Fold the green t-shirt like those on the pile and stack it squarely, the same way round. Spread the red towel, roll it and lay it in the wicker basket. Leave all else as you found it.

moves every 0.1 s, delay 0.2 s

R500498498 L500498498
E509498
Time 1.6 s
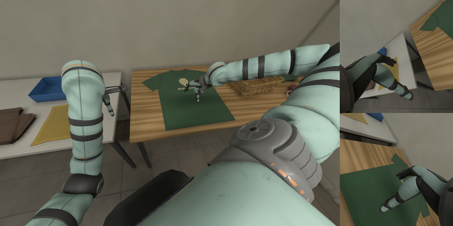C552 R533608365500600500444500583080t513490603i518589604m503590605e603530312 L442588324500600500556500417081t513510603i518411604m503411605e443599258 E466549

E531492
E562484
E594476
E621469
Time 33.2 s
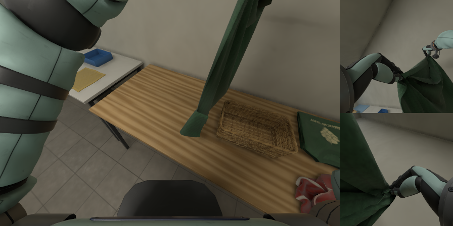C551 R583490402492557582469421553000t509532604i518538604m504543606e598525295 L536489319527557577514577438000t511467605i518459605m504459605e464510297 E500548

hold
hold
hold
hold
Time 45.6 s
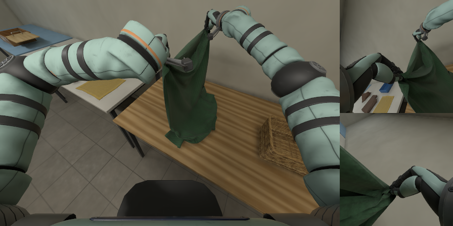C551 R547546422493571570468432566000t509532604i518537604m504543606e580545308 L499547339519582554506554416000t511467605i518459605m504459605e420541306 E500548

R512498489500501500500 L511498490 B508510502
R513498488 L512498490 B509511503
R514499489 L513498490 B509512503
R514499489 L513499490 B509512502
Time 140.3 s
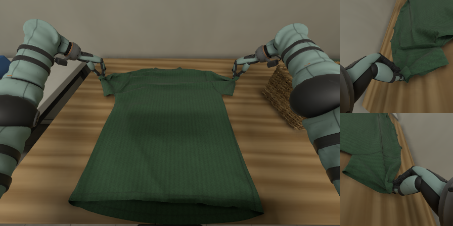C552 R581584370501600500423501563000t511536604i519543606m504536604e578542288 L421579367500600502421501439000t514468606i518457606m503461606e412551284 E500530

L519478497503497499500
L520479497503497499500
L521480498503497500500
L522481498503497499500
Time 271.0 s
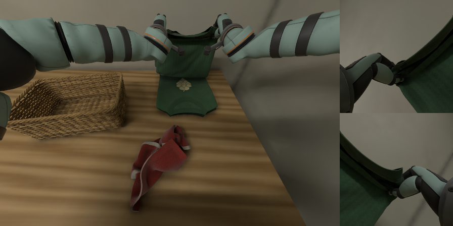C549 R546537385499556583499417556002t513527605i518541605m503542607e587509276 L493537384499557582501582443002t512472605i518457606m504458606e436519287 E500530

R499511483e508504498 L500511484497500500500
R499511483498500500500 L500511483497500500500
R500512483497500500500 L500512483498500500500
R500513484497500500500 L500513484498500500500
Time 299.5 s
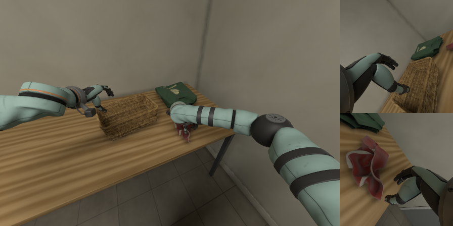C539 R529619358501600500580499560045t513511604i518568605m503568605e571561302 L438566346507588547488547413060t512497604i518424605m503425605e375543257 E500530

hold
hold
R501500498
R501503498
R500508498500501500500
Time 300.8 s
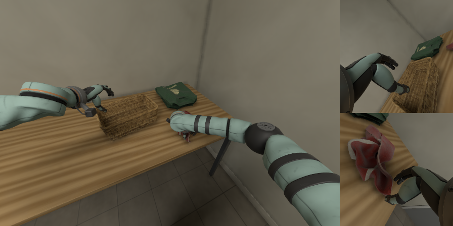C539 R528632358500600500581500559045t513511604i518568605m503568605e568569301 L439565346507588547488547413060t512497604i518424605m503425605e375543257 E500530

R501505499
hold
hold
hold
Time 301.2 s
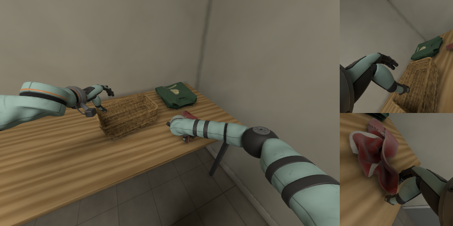C539 R529638358500600500581500559045t513511604i518568605m503568605e567572301 L439566346507588547488547413060t512497604i518424605m503425605e375543257 E500530

R500498499t500506500i500495500m500495500
R499498498
Ri500495500m500495500
R500499498t500504500i500495500m500495500
R500499498t500504500i500495500m500495500
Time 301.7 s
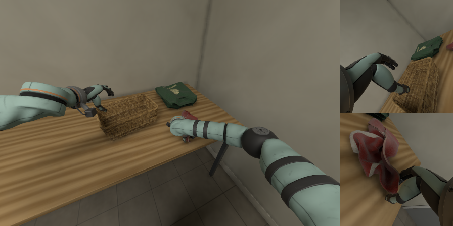C539 R528638358500600500580500559038t513514604i518565605m503564605e567572301 L439566346507588547488547413060t512497604i518424605m503425605e375543257 E500530

R500498498t500504500i500495500m500495500
R500498498t500504500i500495500m500495500
R500498498t500504500i500495500m500495500
R499498498t500504500i500495500m500495500
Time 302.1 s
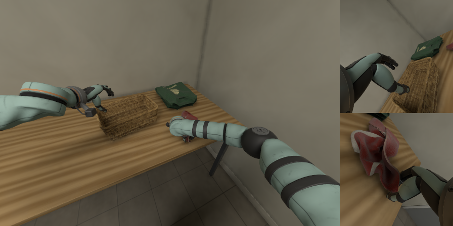C539 R528638357500600500580500559027t513519604i518559605m503559605e567572301 L439566346507588547488547413060t512497604i518424605m503425605e375543257 E500530

Rt500504500i500495500m500495500
R500499498t500504500i500495500m500495500
R500499498t500504500i500495500m500495500
R500498498t500505500i500495500m500495500
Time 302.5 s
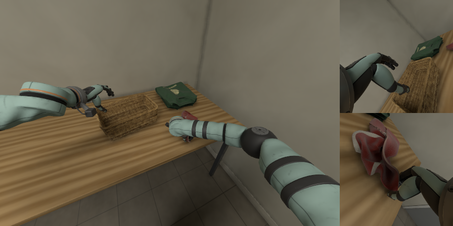C539 R527638357500600500580500559017t513523605i518553605m503552605e567572301 L439566346507588547488547413060t512497604i518424605m503425605e375543257 E500530

R500498498t500505500i500495500m500495500
R500498498t500505500i500494500m500495500
R499499498t500505500i500494500m500495500
Rt499505500i500493499m500494500
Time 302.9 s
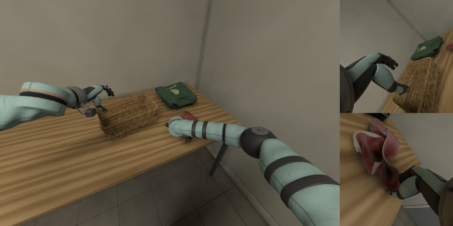C539 R527638357500600500581500559006t513528605i518547606m503546605e566572301 L439566346507588547488547413060t512497604i518424605m503425605e375543257 E500530

R500498498t499507500i500493498m500494500
R500498498t500509497i499493497m500497498
Rt502524490i497483492m501492495
Rt504536481i496475486m502487492
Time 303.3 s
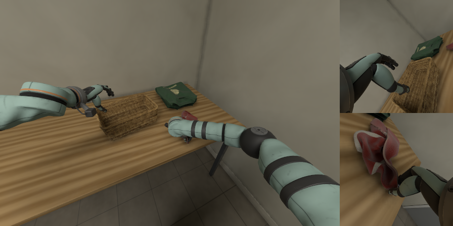C539 R526638356500600500581500559001t513529606i518543606m503542607e566572301 L439566346507588547488547413060t512497604i518424605m503425605e375543257 E500530

Rt505539477i495473484m502486492
hold
hold
hold
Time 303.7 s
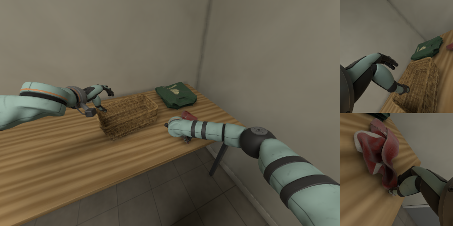C539 R526638356500600500581500559000t513531605i519543606m503537604e566572301 L439566346507588547488547413060t512497604i518424605m503425605e375543257 E500530

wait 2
R501496499
R501493500
R501488500501499500500
R501483501501498499500
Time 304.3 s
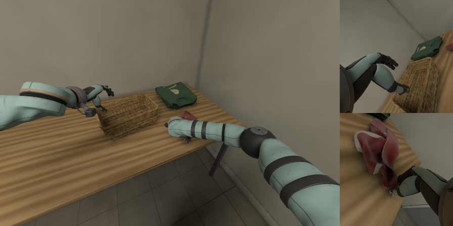C539 R526638356500600500580500559000t514531605i519543606m503537604e566572301 L439566346507588547488547413060t512497604i518424605m503425605e375543257 E500530

R502479501501497499500
R502477501502497499500
R502476502502497499500
R501476502501497499500
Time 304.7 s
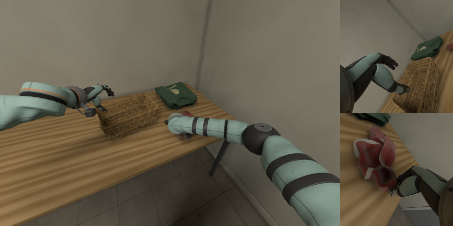C539 R526631357501600501579499562000t514531605i519543606m503537604e568568301 L439566346507588547488547413060t512497604i518424605m503425605e375543257 E500530

R501478501501498499500
R501481501501498500500
R501487500501498500500
R501491499
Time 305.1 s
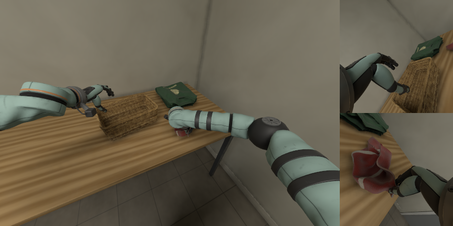C539 R526622358503600504576496565000t514531605i519543606m503537604e570563302 L439566346507588547488547413060t512497604i518424605m503425605e375543257 E500530

hold
hold
hold
hold
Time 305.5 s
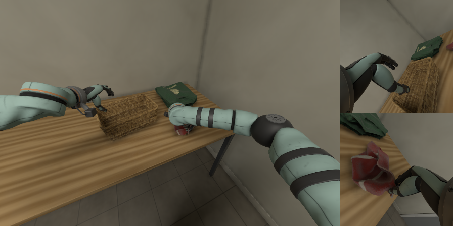C539 R526618359502600505575495566000t514531605i519543606m503537604e571561302 L439566346507588547488547413060t512497604i518424605m503425605e375543257 E500530

R501495501501499499500
R501491504502497499500
R501484507503495498500
R501477510505494497500
R501471511506492497500
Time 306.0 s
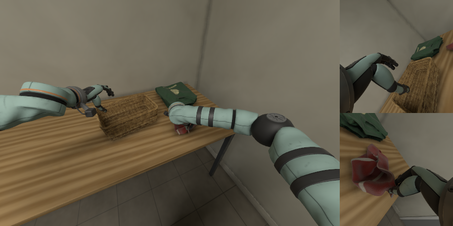C539 R527616360504600506573493568000t514531605i519543606m503537604e571560302 L439566346507588547488547413060t512497604i518424605m503425605e375543257 E500530

R501467511507491497500
R502465511507491496500
R502464509507491496500
R502464507507491496500
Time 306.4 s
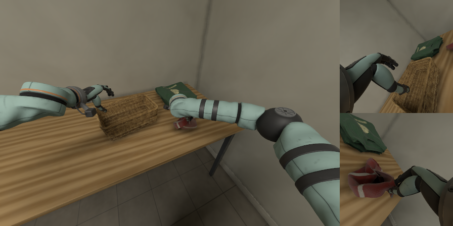C539 R527603366508598516563483575000t514531605i519543606m503537604e572555302 L439566346507588547488547413060t512497604i518424605m503425605e375543257 E500530

R502463505507491496500t504538478e508483497
R502463502507491496500e508483497
R503464501507491497500e510485496
R503467500508491497500
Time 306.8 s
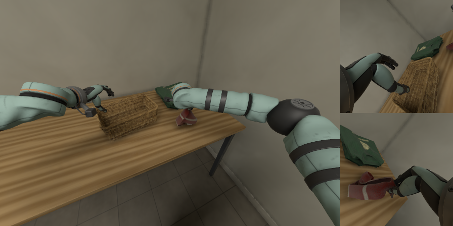C539 R527587370511595528551471581000t514531605i519543606m503536604e576548301 L439566346507588547487547413060t512497604i518424605m503425605e375543257 E500530

R503469498509490497500
R503469497509489497500
R503468497510489497500
R502468497510489497500
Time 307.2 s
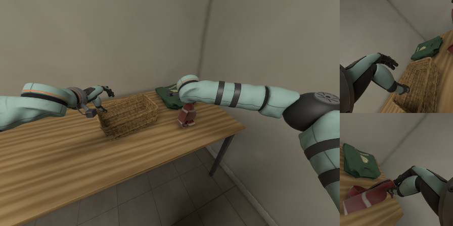C539 R528573371510591541537458583000t514531605i519543606m503536604e581542299 L439566346507588547488547413060t512497604i518424605m503425605e375543258 E500530

R503467496510490497500
R503466496510490498500
R503466495509489498500e516489490
R504465495509489497500e515487489
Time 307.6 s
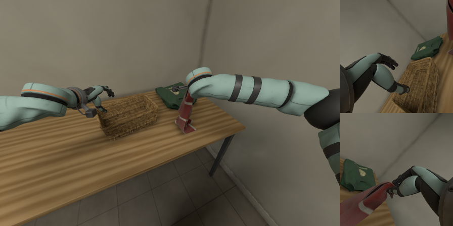C539 R529559370506583556521444580000t514532605i519543606m503536604e589538296 L439566346507588547487547413060t512497604i518424605m503425605e375543258 E500530

R504464495510489497500
R504464494510490497500
R505465493509490498500
R505467493508491498500
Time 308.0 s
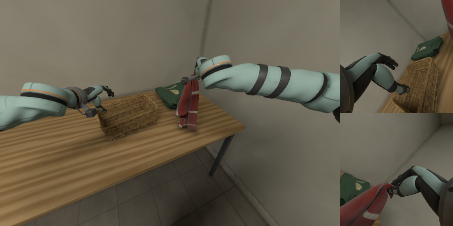C539 R530544369500574568505433574000t514532605i519543606m503536604e596533291 L439566346507588547487547413060t512497604i518424605m503425605e374543258 E500530

R504472494507492498500
R503480496505494499500
R502488497503497500500e503496496
R501494498502499500500
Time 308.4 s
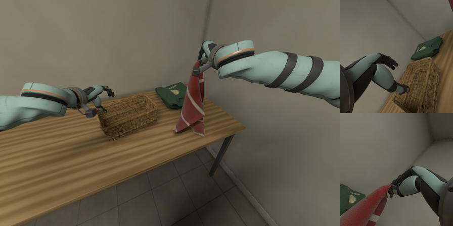C539 R531530367493566575494425566000t514532605i519543606m503536604e602530286 L439566346507588547487547413060t512497604i518424605m503425605e374543258 E500530

R500497498
hold
hold
hold
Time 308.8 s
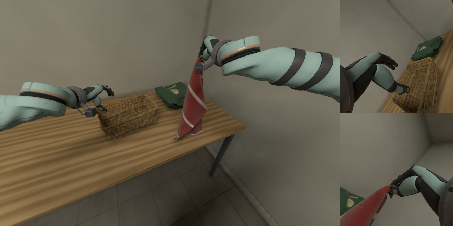C539 R531528367491564576493423564000t514532605i519543606m503536604e603529284 L439566346507588547487547413060t512497604i518424605m503425605e374543258 E500530

hold
hold
R500495498 L501496498
R500489497e499506504 L501490498e501495501
